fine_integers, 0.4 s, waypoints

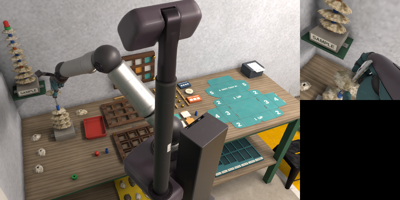R 710 182 290, 10 27 -96, 95 -32 0, 28, tips 16 18 107, 16 78 108, 6 45 63, -11 43 56, -22 41 51. Base. Camera -425 540 1152, 57 -52 -64, -67 -74 1
70969,18205,28962,-24021,-17179,-3579,2831,1623,1815,10733,1607,7788,10831,614,4504,6256,-1052,4274,5590,-2212,4140,5079,0,0,0

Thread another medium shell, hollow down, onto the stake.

70934,18125,20098,-24030,-17182,-3609,1351,1573,2965,10338,1800,6449,10380,611,4507,6339,-1024,4296,5599,-2174,4141,5084,0,0,0
